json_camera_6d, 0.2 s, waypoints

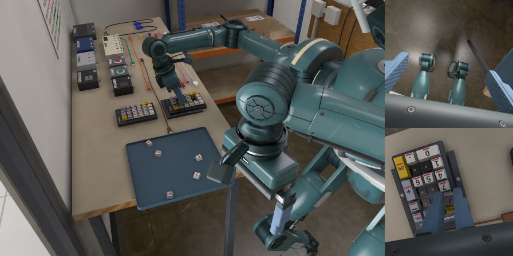R -39 -106 1072, 37 67 64, 23 60 -77, 14. L 98 118 506, 4 77 64, -53 -53 67, 110. Base. Camera 1465, -4 -77 -64
{"right": {"position": [-0.039, -0.106, 1.072], "rotation": [0.899, -0.431, -0.071, 0.227, 0.599, -0.767], "gripper": 0.014}, "left": {"position": [0.098, 0.118, 0.506], "rotation": [-0.849, 0.362, -0.385, -0.527, -0.529, 0.666], "gripper": 0.110}, "base": [0.000, 0.000, 0.000]}

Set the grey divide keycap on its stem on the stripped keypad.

{"right": {"position": [-0.044, -0.115, 1.094], "rotation": [0.882, -0.471, -0.026, 0.295, 0.595, -0.747], "gripper": 0.009}, "left": {"position": [0.098, 0.118, 0.506], "rotation": [-0.849, 0.362, -0.384, -0.527, -0.528, 0.666], "gripper": 0.110}, "base": [0.000, 0.000, 0.000]}
